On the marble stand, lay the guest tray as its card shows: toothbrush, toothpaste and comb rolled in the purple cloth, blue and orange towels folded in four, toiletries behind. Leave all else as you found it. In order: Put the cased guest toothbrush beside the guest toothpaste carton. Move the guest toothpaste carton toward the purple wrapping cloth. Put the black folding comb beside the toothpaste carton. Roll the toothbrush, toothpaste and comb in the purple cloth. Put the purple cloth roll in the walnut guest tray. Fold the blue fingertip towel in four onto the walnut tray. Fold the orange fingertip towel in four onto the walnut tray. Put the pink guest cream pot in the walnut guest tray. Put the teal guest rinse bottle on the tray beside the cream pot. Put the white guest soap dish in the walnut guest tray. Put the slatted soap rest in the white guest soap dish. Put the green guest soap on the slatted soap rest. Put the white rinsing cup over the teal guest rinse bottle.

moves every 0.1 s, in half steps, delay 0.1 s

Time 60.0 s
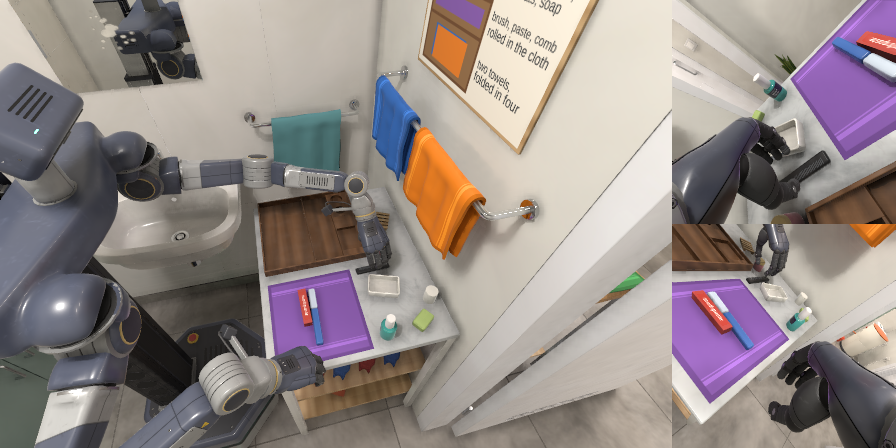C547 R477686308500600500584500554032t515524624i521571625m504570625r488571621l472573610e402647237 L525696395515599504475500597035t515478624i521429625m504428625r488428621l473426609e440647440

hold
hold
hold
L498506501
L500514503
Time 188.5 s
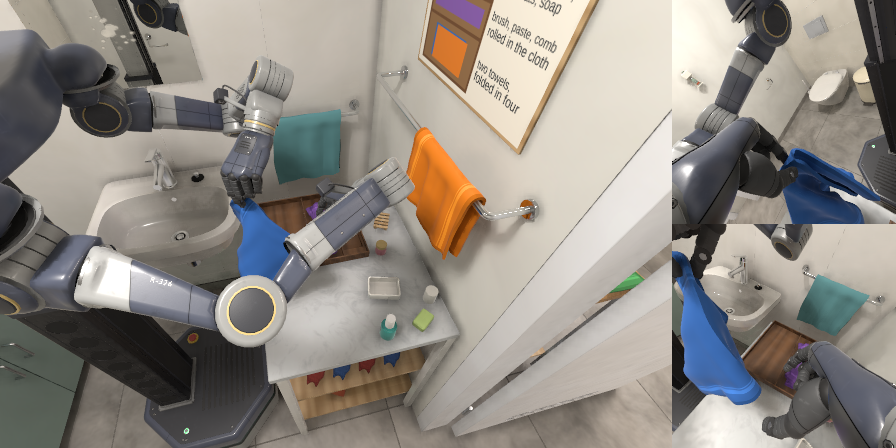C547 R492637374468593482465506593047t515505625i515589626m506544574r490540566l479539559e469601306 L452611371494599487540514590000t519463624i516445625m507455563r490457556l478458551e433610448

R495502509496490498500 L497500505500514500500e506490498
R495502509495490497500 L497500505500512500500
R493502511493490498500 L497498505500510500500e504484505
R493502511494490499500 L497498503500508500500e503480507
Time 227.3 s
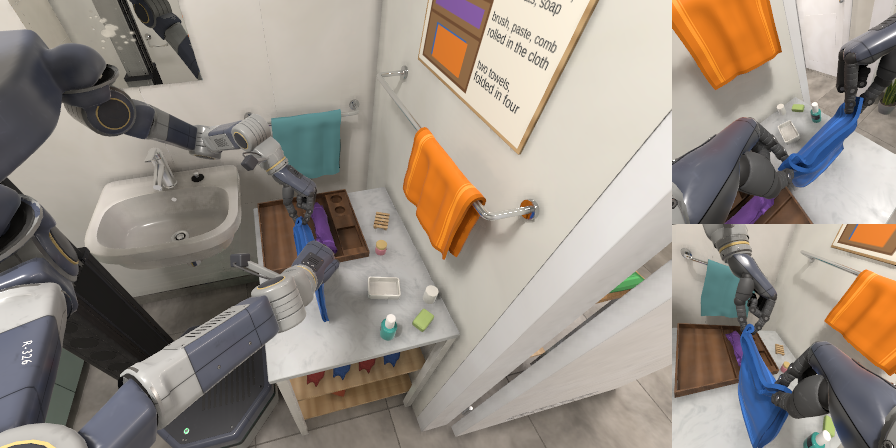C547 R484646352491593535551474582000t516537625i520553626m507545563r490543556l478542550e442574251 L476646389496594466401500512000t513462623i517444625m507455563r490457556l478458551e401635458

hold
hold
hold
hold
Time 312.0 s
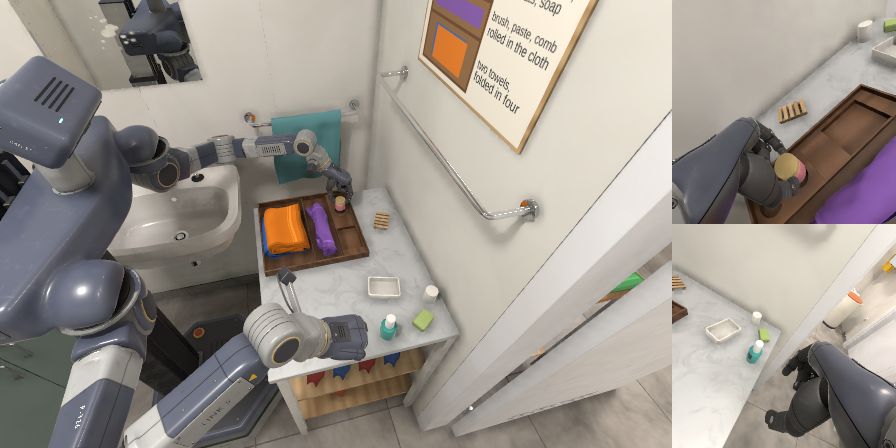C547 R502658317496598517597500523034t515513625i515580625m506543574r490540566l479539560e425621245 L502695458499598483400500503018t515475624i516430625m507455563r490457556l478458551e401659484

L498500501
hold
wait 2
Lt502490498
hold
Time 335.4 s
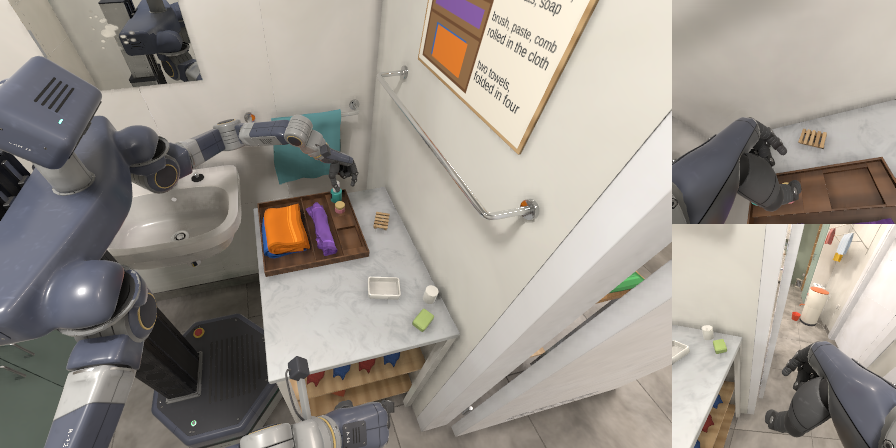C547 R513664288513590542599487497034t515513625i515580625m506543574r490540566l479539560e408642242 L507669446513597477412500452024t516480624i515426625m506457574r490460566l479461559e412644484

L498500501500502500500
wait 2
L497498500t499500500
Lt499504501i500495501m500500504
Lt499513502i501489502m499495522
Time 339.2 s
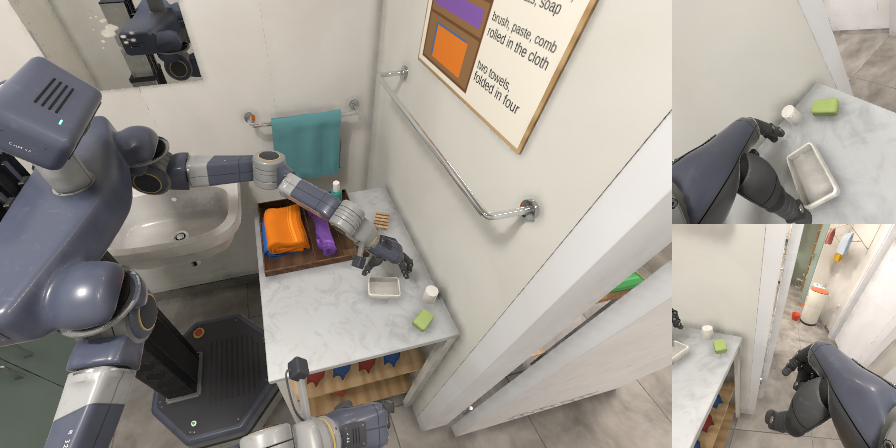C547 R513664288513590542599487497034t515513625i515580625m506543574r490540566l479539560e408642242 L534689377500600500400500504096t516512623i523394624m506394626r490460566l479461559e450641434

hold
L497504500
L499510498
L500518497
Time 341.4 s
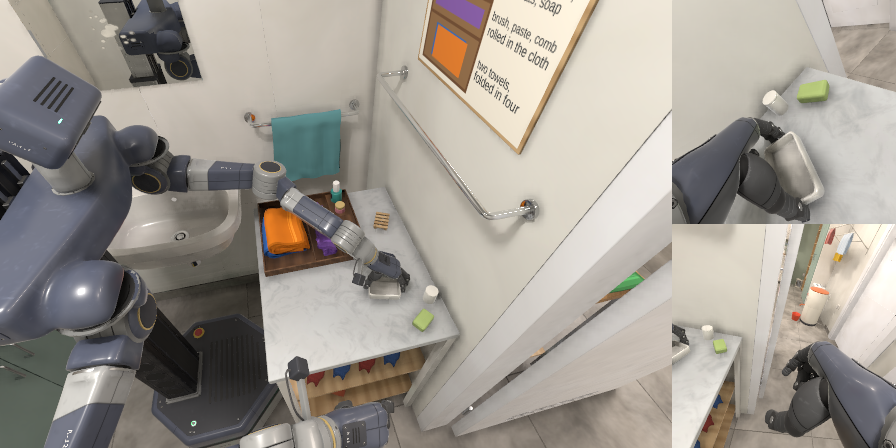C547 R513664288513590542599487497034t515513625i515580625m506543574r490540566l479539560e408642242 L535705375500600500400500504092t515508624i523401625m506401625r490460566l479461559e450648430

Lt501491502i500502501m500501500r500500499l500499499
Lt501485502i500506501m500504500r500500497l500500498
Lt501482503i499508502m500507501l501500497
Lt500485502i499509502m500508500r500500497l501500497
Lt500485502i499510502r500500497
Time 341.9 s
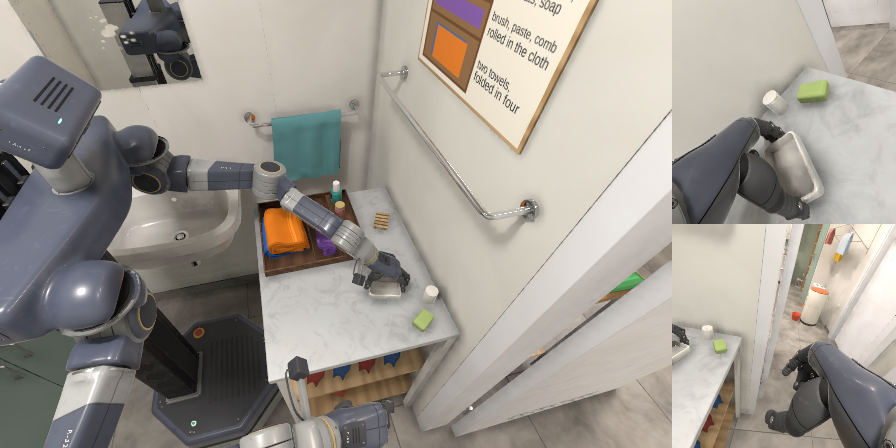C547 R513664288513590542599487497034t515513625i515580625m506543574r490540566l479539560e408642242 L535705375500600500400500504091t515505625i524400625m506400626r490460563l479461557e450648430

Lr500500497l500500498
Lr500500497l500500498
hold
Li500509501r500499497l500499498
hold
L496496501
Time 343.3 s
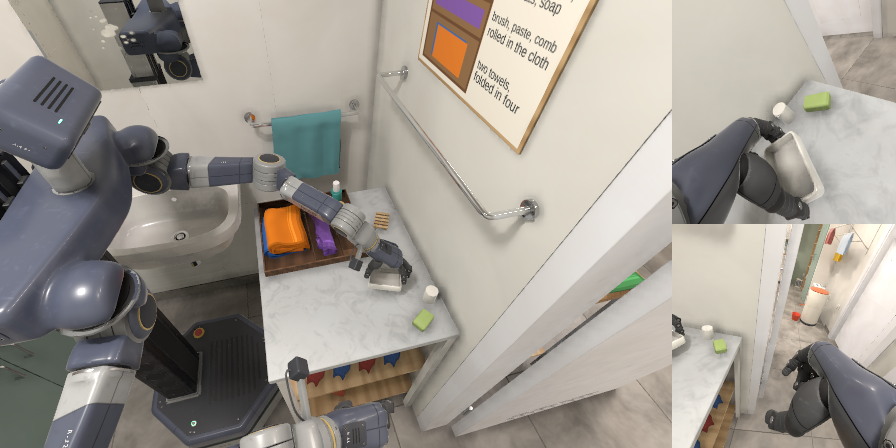C547 R513664288513590542599487497034t515513625i515580625m506543574r490540566l479539560e408642242 L534693378500600500401500517090t515506624i524401625m506401625r490458556l478458551e449644437

L484484531500524500500
L480484536500526500500
L479488540500528500500
L478488543500530500500
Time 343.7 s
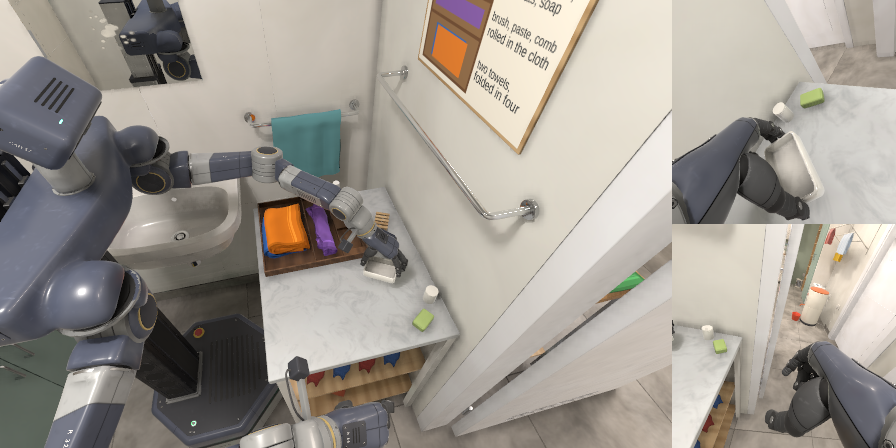C547 R513664288513590542599487497034t515513625i515580625m506543574r490540566l479539560e408642242 L530690385500600500407500536090t515506624i524401625m506401625r490458556l478458551e446644446

L477490544498530501500
L474490547498530501500
L474492547500530500500e478510536
L475494546500530500500e480506532
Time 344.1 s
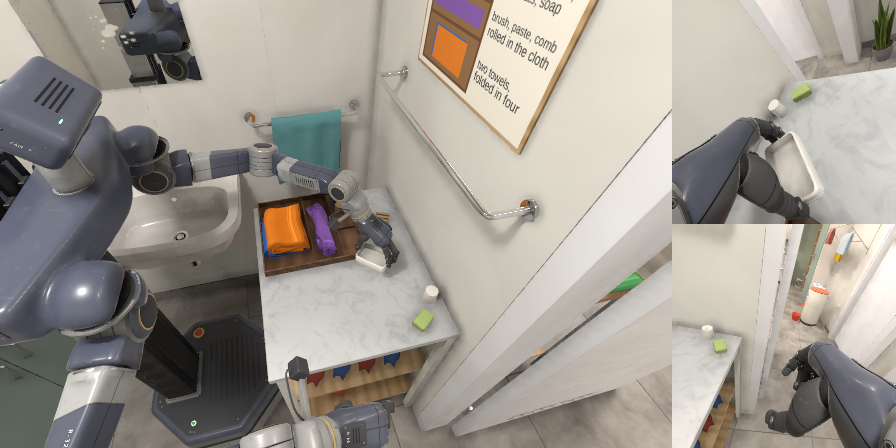C547 R513664288513590542599487497034t515513625i515580625m506543574r490540566l479539560e408642242 L525689395500600500417500556090t515506624i524401625m506401625r490458556l478458551e441647455

L478498543500530500500e482506525
L477498542500530500500
L477498542500530500500
L476500543498530501500
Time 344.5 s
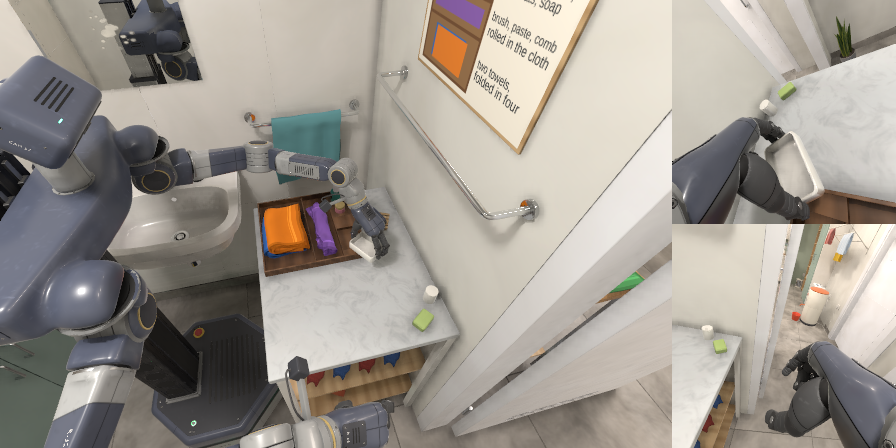C547 R513664288513590542599487497034t515513625i515580625m506543574r490540566l479539560e408642242 L521689404501600500432500573090t515506624i524401625m506401625r490458556l478458551e437649461

L474500544498530501500
L472502545500530500500
L474502544500530500500
L476502543500530500500
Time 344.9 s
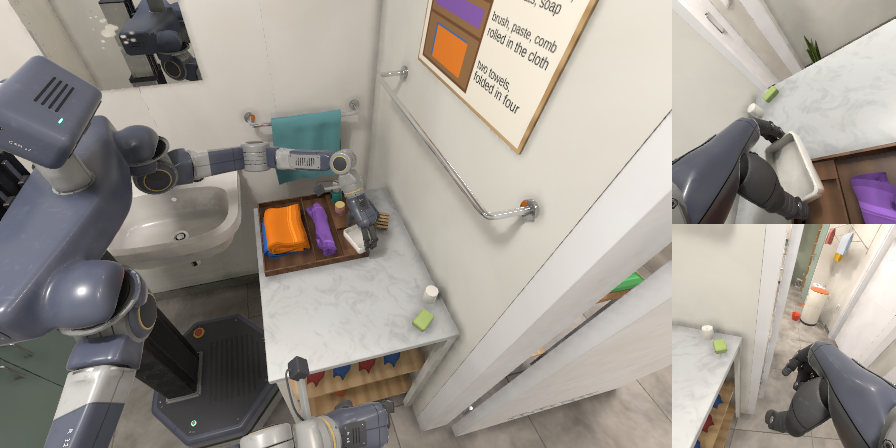C547 R513664288513590542599487497034t515513625i515580625m506543574r490540566l479539560e408642242 L516689414500600499451501587090t515506624i524401625m506401625r490458556l478458551e434651464

L477504539500528500500e498494507
L478506536501526502500
L482506532501522502500
L486510527500518500500
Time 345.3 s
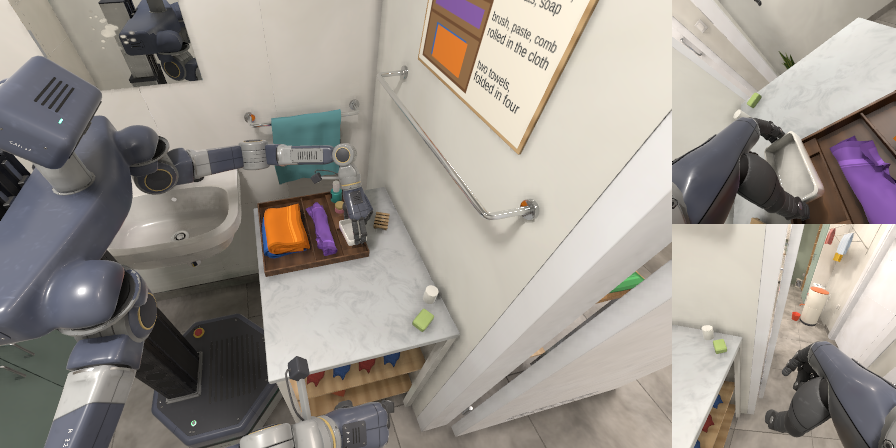C547 R513664288513590542599487497034t515513625i515580625m506543574r490540566l479539560e408642242 L511691421500600500469500595090t515506624i524401625m506401625r490458556l478458551e433650465

L491522520500514500500
L491534515500510500500
L493534508500506500500
L495528507
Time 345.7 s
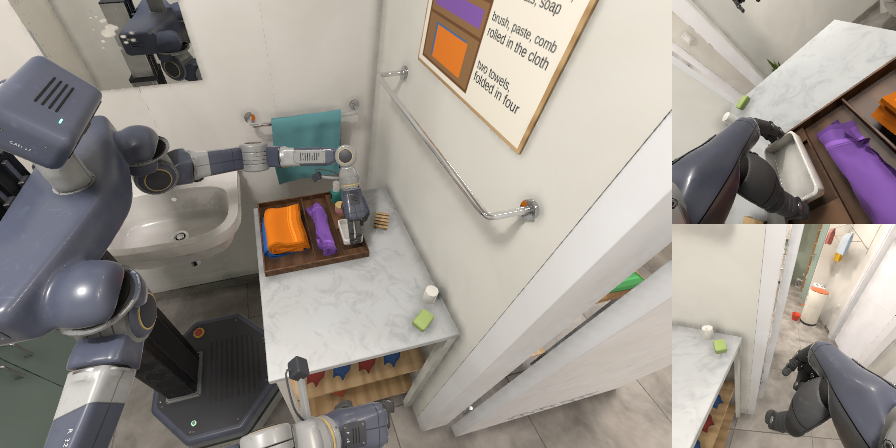C547 R513664288513590542599487497034t515513625i515580625m506543574r490540566l479539560e408642242 L510697425500600499476501597090t515506624i524401625m506401625r490458556l478458551e432653464

L497514503500502500500
L497504503
hold
hold
hold
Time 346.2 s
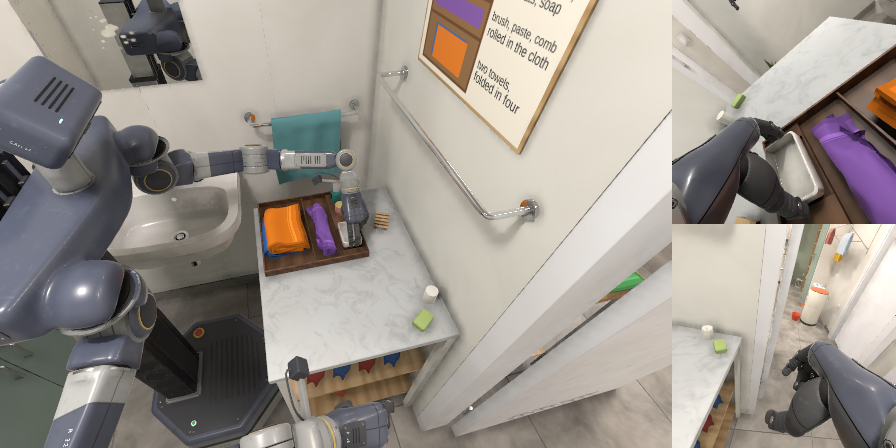C547 R513664288513590542599487497034t515513625i515580625m506543574r490540566l479539560e408642242 L510699425500600499477500597090t515506624i524401625m506401625r490458556l478458551e432654464

hold
L497500500
L497502500
L498504501t501485502i499509502r500499500
L498504501
L498506501
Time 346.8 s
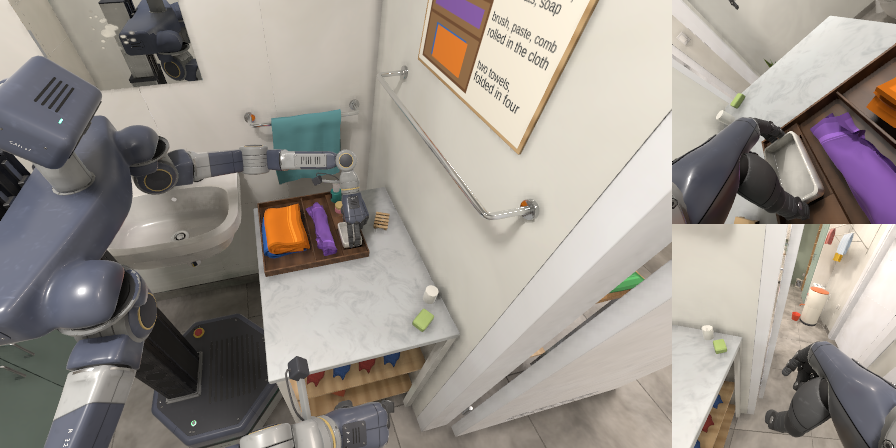C547 R513664288513590542599487497034t515513625i515580625m506543574r490540566l479539560e408642242 L510700425500600499477500597090t515506624i524401625m506401625r490457556l478458551e432654464

L497506500
L497506500502498499500
L497506503
L497506503
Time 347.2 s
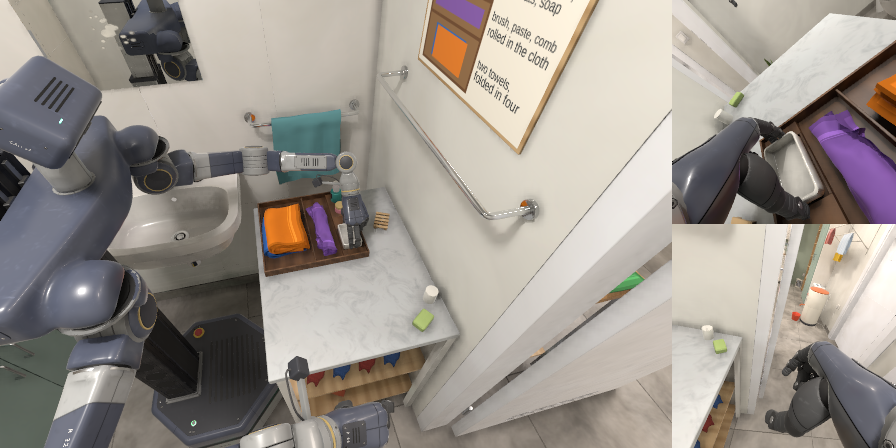C547 R513664288513590542599487497034t515513625i515580625m506543574r490540566l479539560e408642242 L510702425500600500477500597090t516506624i523401625m506401625r490457556l478458551e432655464

L498506501
hold
L497502500
hold
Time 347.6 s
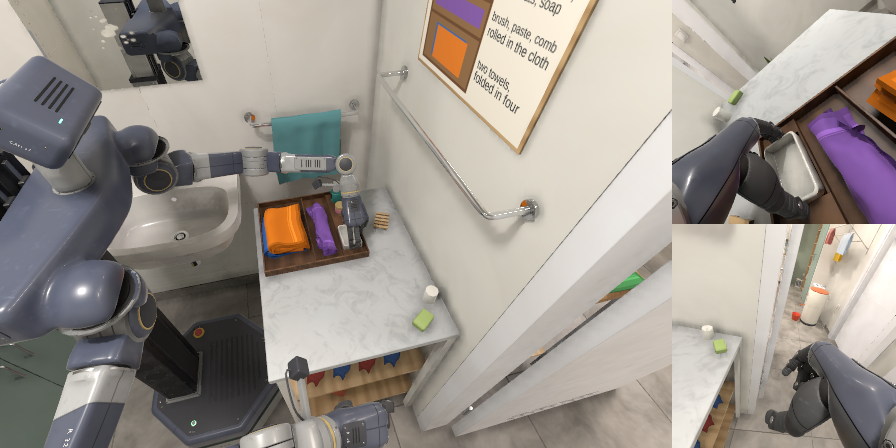C547 R513664288513590542599487497034t515513625i515580625m506543574r490540566l479539560e408642242 L510703425500600500476500597090t516506624i523401625m506401625r490457556l478458551e432656463

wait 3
L497500503
hold
hold
Lt500489502i499507502m500506501
Lt500496501i500502501m500502501
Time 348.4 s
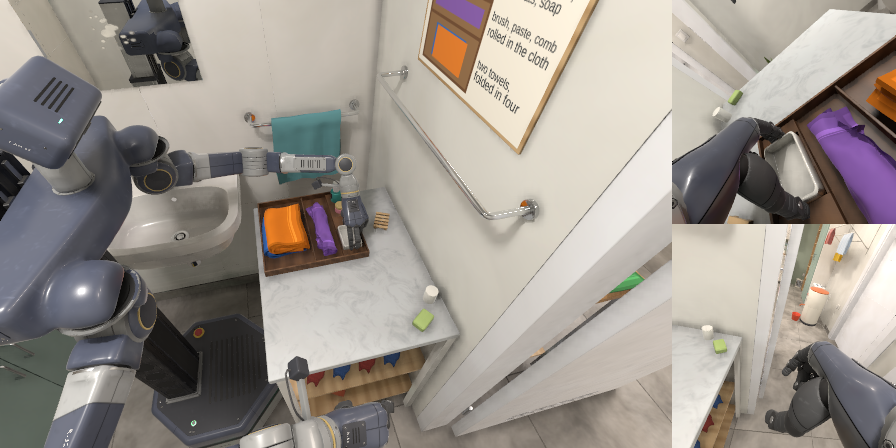C547 R513664288513590542599487497034t515513625i515580625m506543574r490540566l479539560e408642242 L510704425500600500476500597090t516506624i523400625m506400625r490457556l478458551e432656463

Lt500501500i500499500m500499500
Lt500502500i500498500m500498500
Lt500502500i500497500m500496500
Lt500503499i500497499m500495500
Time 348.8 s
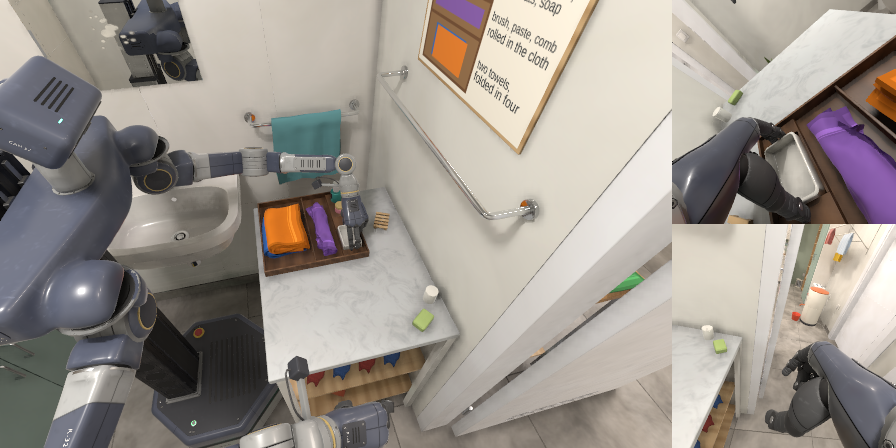C547 R513664288513590542599487497034t515513625i515580625m506543574r490540566l479539560e408642242 L510704425500600500476500597096t515509624i523397625m506399625r490457556l478458551e432656463

Lt500504499i500497499m500493500r500502503l501502502
Lt500503499r500503504l501503503
Li501496499m500496500r500502507l501502506
hold
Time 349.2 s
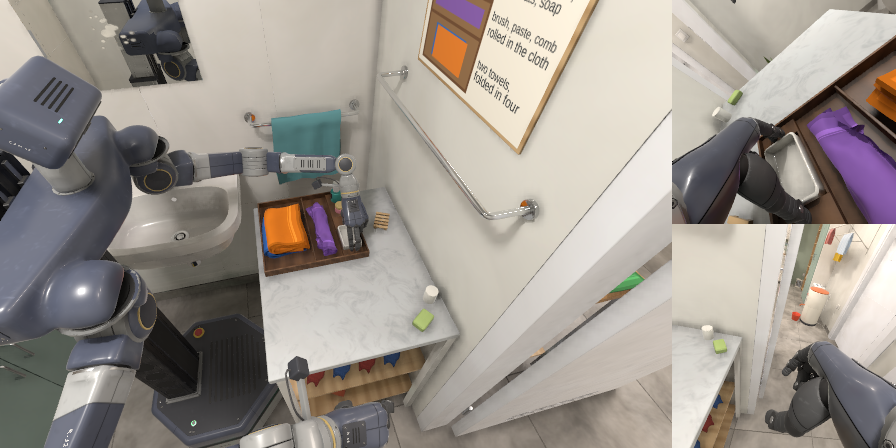C547 R513664288513590542599487497034t515513625i515580625m506543574r490540566l479539560e408642242 L510704425500600500476500597096t516512623i524395624m506393625r490460560l479461554e432656463

Li500499500r500500504l500500503
Lr500500502l500500502
Lm500500499r500500502l500500502
Lm501501499r500500502
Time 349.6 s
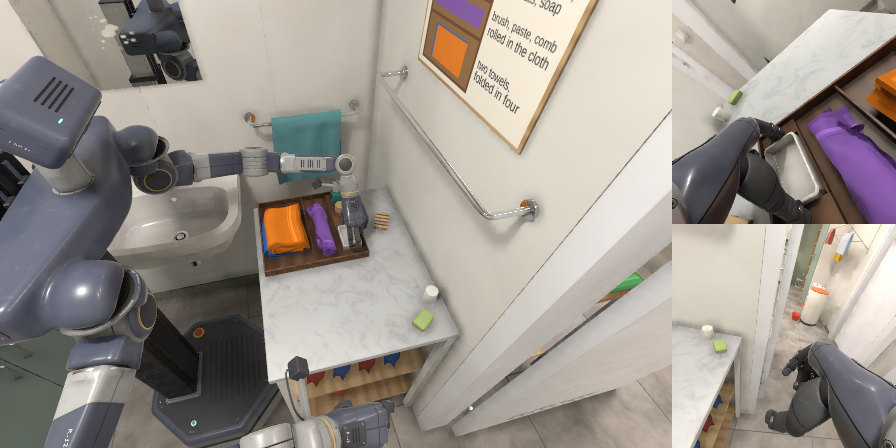C547 R513664288513590542599487497034t515513625i515580625m506543574r490540566l479539560e408642242 L510704425500600500476500597096t516512623i524394624m506392625r490460565l479461559e432656463

hold
Lm500501500
hold
Lm499501501
Lm500501501
hold
hold
hold
Lm500501500
hold
hold
hold
hold
hold
hold
Lm500501500
hold
hold
Lm499501500
hold
hold
hold
hold
hold
Lm500501501
hold
hold
Lm501500500
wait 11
L496494501m500499500
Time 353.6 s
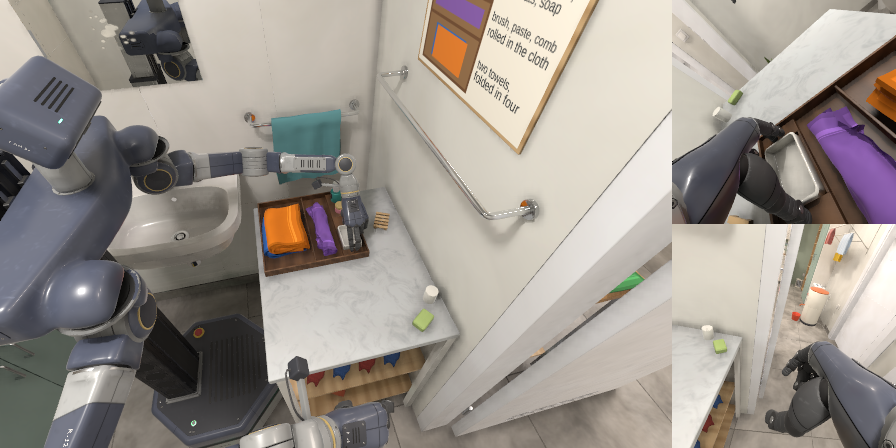C547 R513664288513590542599487497034t515513625i515580625m506543574r490540566l479539560e408642242 L510704425500600500476500597096t516512623i524394624m506394625r490460566l479461559e432656463

L496488501
L498480501
L498474501e505484503
L498470501e504482505
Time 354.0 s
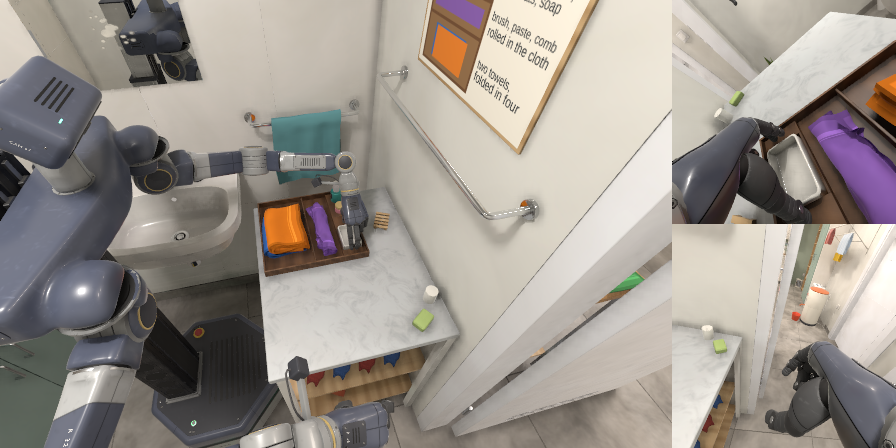C547 R513664288513590542599487497034t515513625i515580625m506543574r490540566l479539560e408642242 L510700425500600500476500597096t516512623i524394624m506393626r490460566l479461559e432654464

L498472501e505484503
L497478500
L497484500
hold
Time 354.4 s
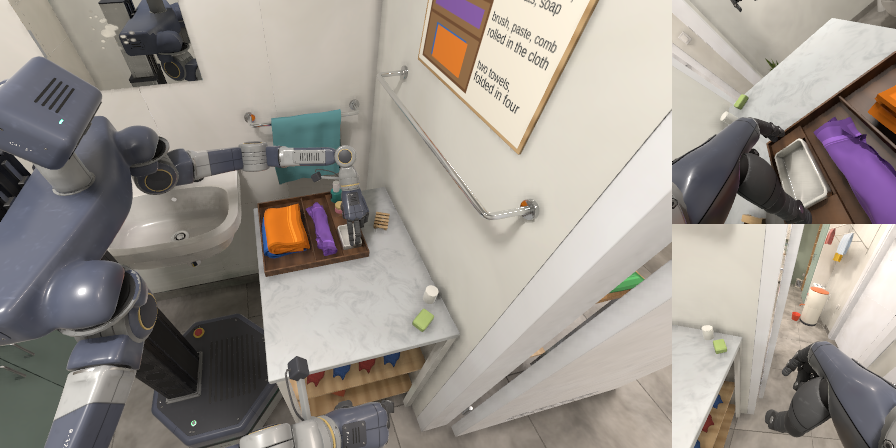C547 R513664288513590542599487497034t515513625i515580625m506543574r490540566l479539560e408642242 L510695425500600500476500597096t516512623i524394624m506393626r490460566l479461559e432652465

L498496501
hold
hold
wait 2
L501496502500494500500t499488502i500511502m500508500
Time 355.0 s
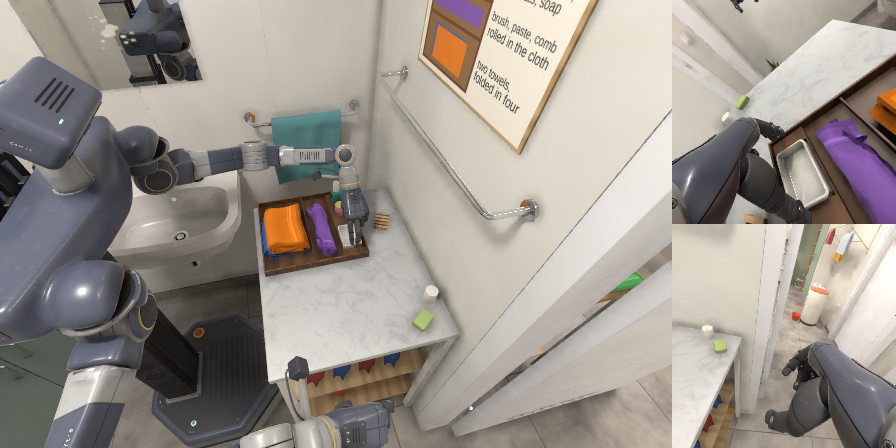C547 R513664288513590542599487497034t515513625i515580625m506543574r490540566l479539560e408642242 L510695425500600500476500597096t516512623i524394624m506393626r490460566l479461559e432652465

L507492505499488498500t499483502i500515502m500512500
L512488508500482497500i500514501m500511500
L516484513502476496500t500491500i500509500m500511500
L520482515502472496500t501500500i500498500m500502500
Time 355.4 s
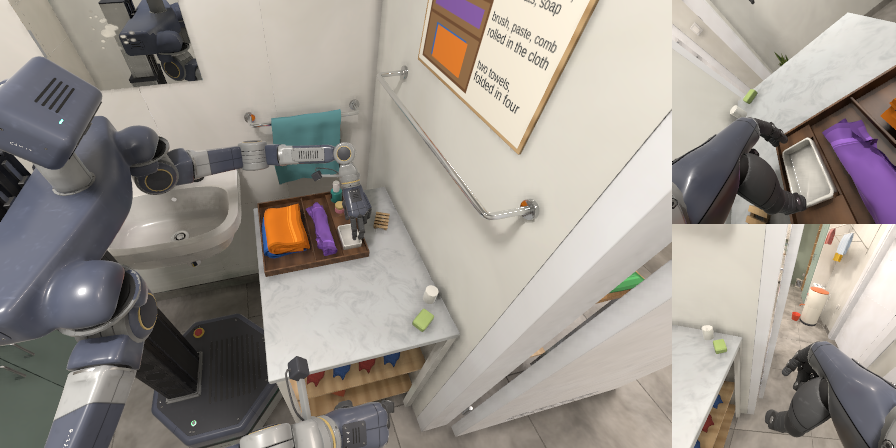C547 R513664288513590542599487497034t515513625i515580625m506543574r490540566l479539560e408642242 L513693427502600501464500593072t515496625i523410626m506406626r490460566l479461559e431651466

L522484518502470496500t501494500i500501500m500504500r500500498l500500499
L525486518502468496500t500501500i500498500m500500499r499500500l500500501
L524486520503468495500t500495500i500501500m500503500r500500499l501500500e495490509
L524488520503468495500t500491500i500503500m500505500r500500498l500499498e495488509
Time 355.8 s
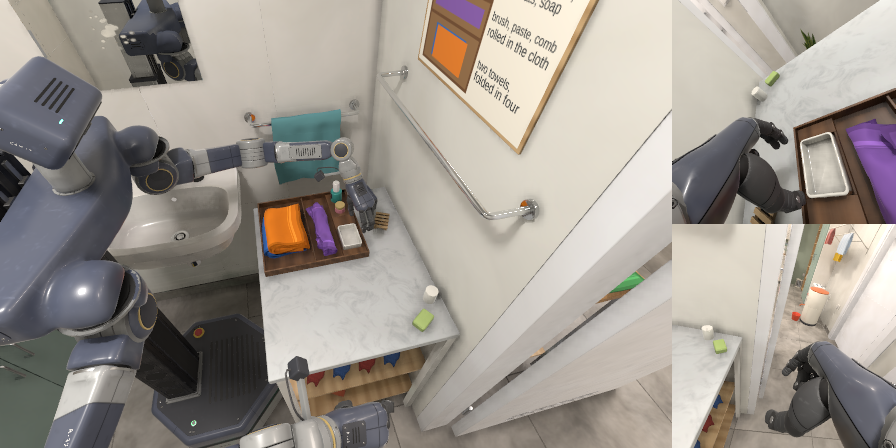C547 R513664288513590542599487497034t515513625i515580625m506543574r490540566l479539560e408642242 L519690430504600503443500582069t515494625i523409626m506409625r490460565l479461559e430650468

L524492524503468495500t500500499i500502499m500503500r500500501l501500500e495492507
L526496523502470496500l500500501e497494503
L526498523502470496500t500504500i500498500m500501500r500500502
L526500523505468496500t500503500i500501500m500500501
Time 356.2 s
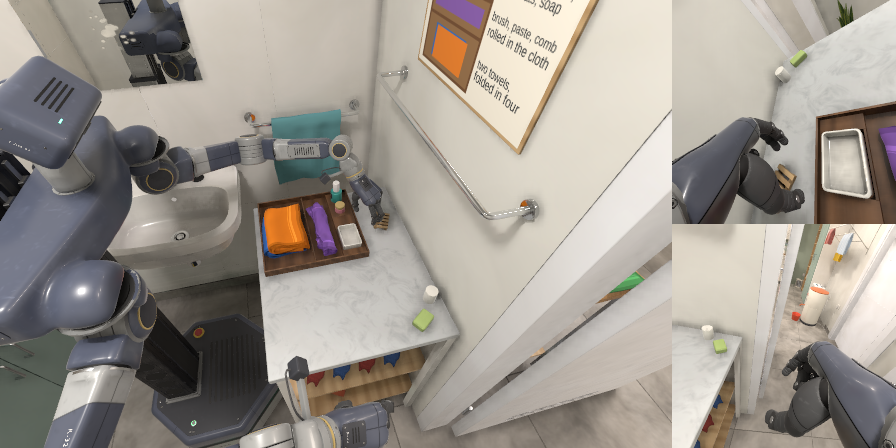C547 R513664288513590542599487497034t515513625i515580625m506543574r490540566l479539560e408642242 L525689435506600506425500566066t515493624i523411625m506413625r490460566l479461560e430648469

L526500525505468496500m500500501
L525502528505470496500m500499500
L525504531505468496500m500500499
L526508533505468496500
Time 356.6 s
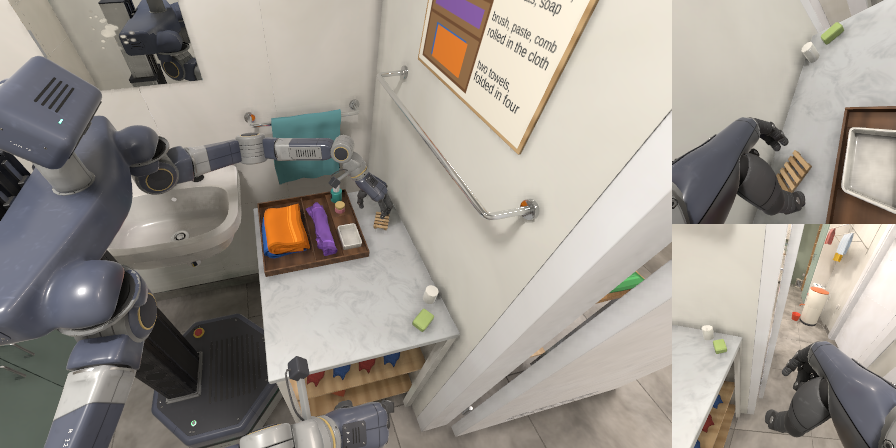C547 R513664288513590542599487497034t515513625i515580625m506543574r490540566l479539560e408642242 L531690442506599511411500546067t515494624i523413625m506412625r490460566l479461560e431647469

L528510534505470496500
L526510533506472498500
L521510529504474499500e514486486
L516508523503480497500
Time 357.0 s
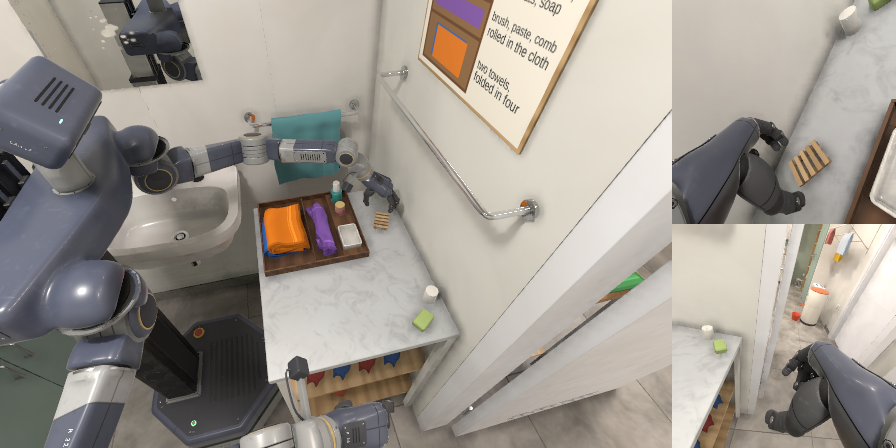C547 R513664288513590542599487497034t515513625i515580625m506543574r490540566l479539560e408642242 L537692449504599515404500526066t515494624i523413625m506413625r490460566l479461560e434645466

L509506518503486497500
L503504510502492499500
hold
hold
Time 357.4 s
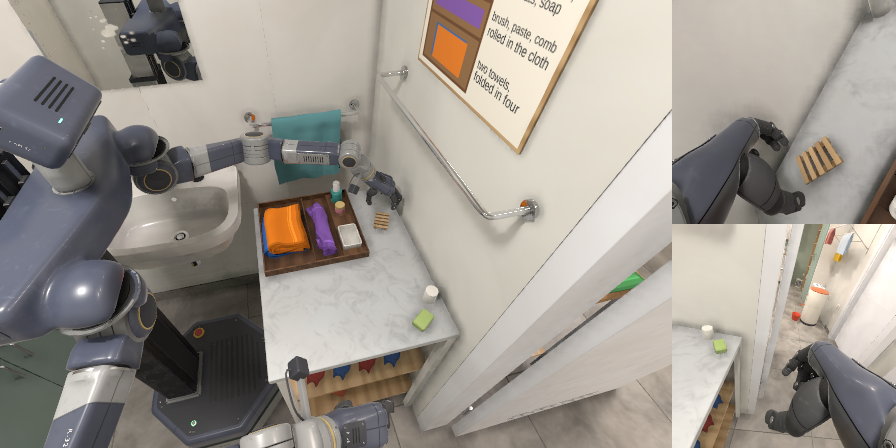C547 R513664288513590542599487497034t515513625i515580625m506543574r490540566l479539560e407642242 L539693451504599517402500520066t515494624i523413625m506413625r490460566l479461560e435644465

hold
L501506502496500501500t500497500i500501500m500501500
L504514502491502502500t500492500i500504500m500504500r500500498l500500499
L505522503487502503500t500497500i500501500m500501500r500500499l501500500
L507526505484502503500t500493500i500504500m500504500r500500499l500500499
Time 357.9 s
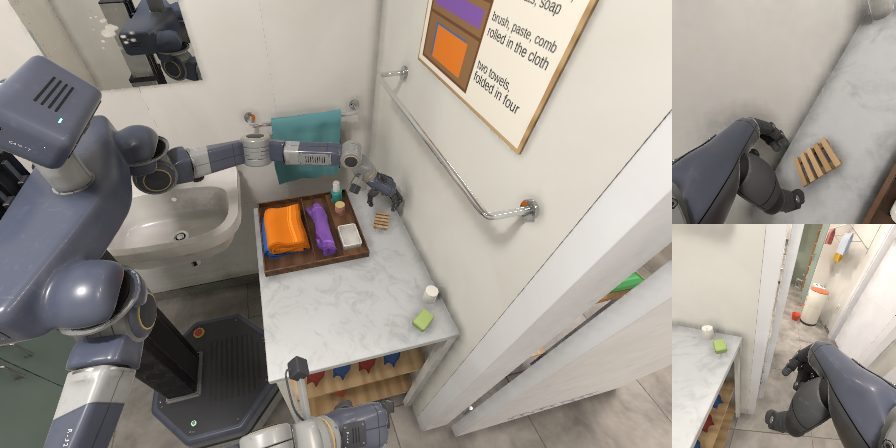C547 R513664288513590542599487497034t515513625i515580625m506543574r490540566l479539560e408642243 L540696451502599511402500520059t515489624i523415625m506415625r490460565l479461559e436646463

L508532504487502503500t500503500i500499500m500499500r500500501l500500501
L504536502491500502500
L500534500i500499500m500499500
L498530501499500498500
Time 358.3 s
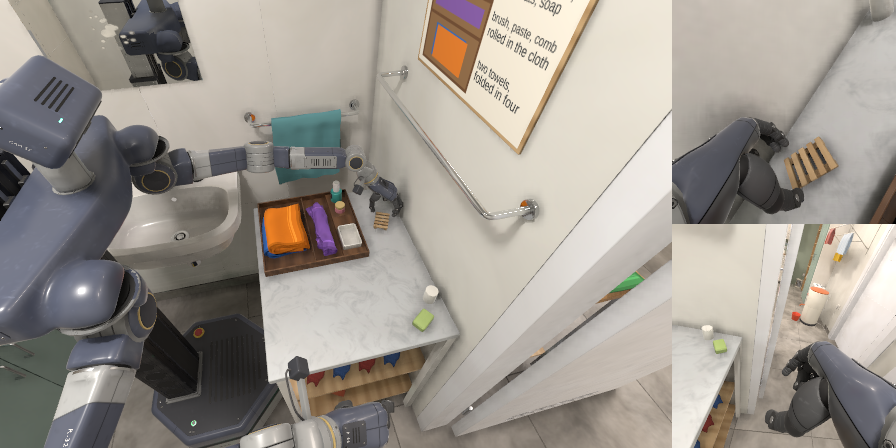C547 R513664288513590542599487497034t515513625i515580625m506543574r490540566l479539560e407642242 L541704451500600504402500521062t515491624i523415625m506415625r490460566l478461560e438649459

L498524501
L496518501
hold
hold
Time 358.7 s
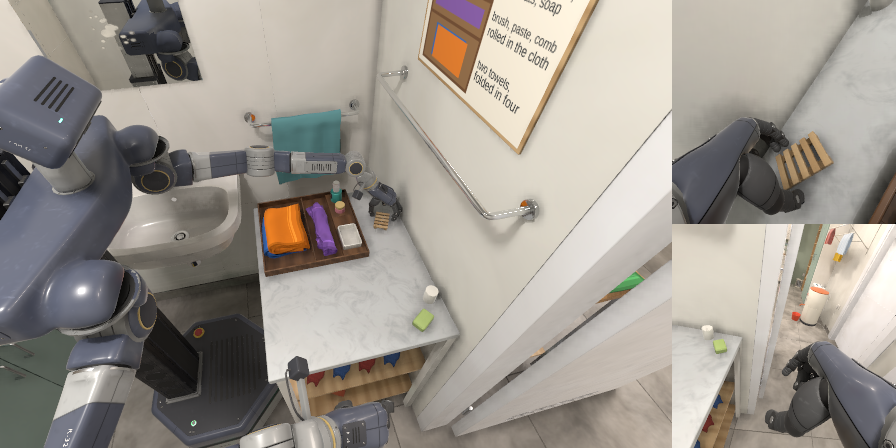C547 R513664288513590542599487497034t515513625i515580625m506543574r490540566l479539560e407642242 L541708451501600504402500521062t515491624i523415625m506415625r490460566l478461560e438651458

Lt500496500i500504500m500504500
L498500501t500489500i500511500m500511500
Lt500495500i500502500m500502500l500500499
Lt500491500i500504500m500503500r500500497l500500497
Lt501488498i500505499m500504499l501500497
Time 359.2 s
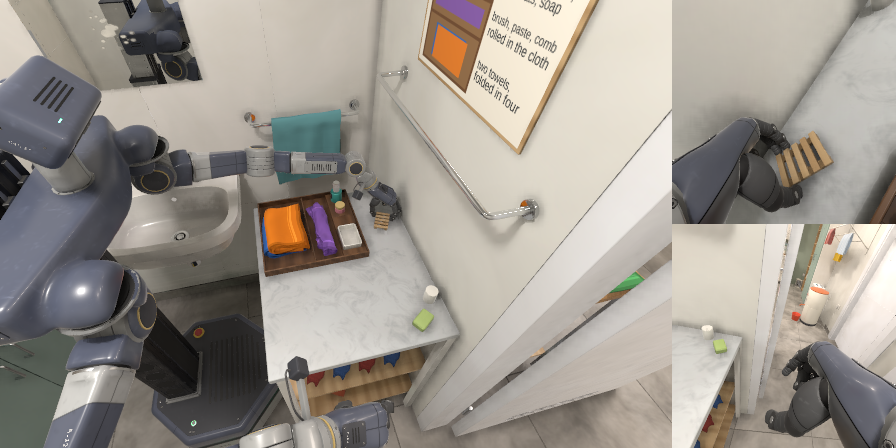C547 R512664288513590542599487497034t515513625i515580625m506543574r490540566l479539560e408642243 L542708451501600504402500521050t515485625i523420625m506420625r490460565l478461559e438651457

Lr500500497
Lt501489498i500506499m500506499r500500497l501499497
Li499507500m500506499
L496500501m500506499r500500497
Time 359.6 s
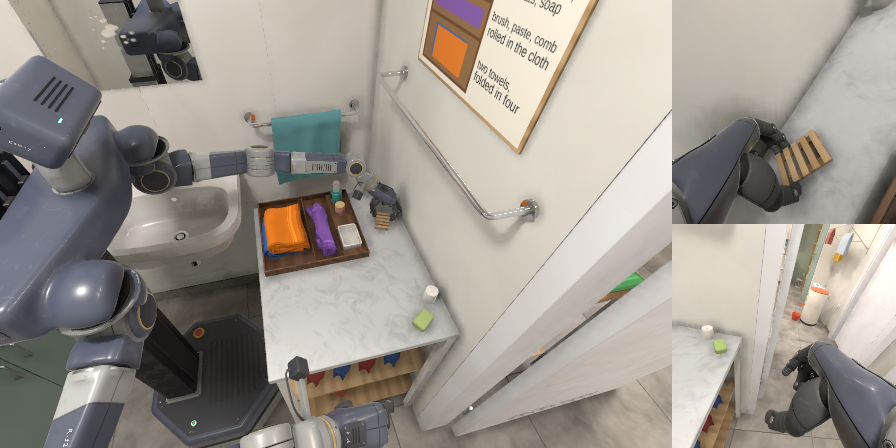C547 R513664288513590542599487497034t515513625i515580625m506543574r490540566l479539560e408642243 L542708451501600504402500521046t515482624i524422625m506422625r490460561l479460555e438651457

Lt500489499r500500497l500500498
L496498501
L496490501i500506499r500499497l500500498
L496480501
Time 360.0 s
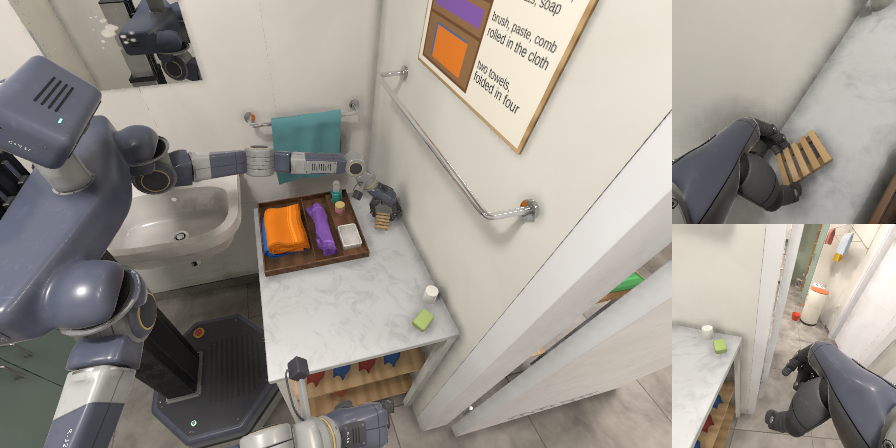C547 R513664288513590542599487497034t515513625i515580625m506543574r490540566l479539560e408642243 L541707451501600504402500521046t515483624i523422626m506422625r490460558l479460553e438651458

L496466501
L494458499r499499499l500499499
L490456498
L486458496501498502500e489478519
